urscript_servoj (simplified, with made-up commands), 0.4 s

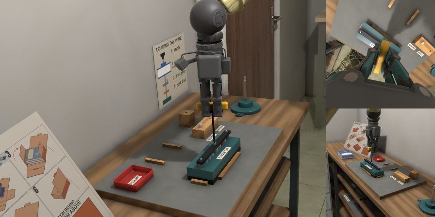R joints 150 20 45 117 -41 -60 41, 584 -19 183, 1 1 -100, 31 -95 0, 15. Torso joints 519. Base. Camera 191 883 568, 48 -80 -36, -87 -48 -10
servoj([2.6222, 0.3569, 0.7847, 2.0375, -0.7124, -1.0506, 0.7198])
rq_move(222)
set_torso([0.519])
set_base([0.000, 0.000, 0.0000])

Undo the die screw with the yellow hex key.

servoj([2.4714, 0.4673, 0.9670, 2.0353, -0.8705, -1.1906, -0.0283])
rq_move(255)
set_base([0.000, 0.000, -0.0001])
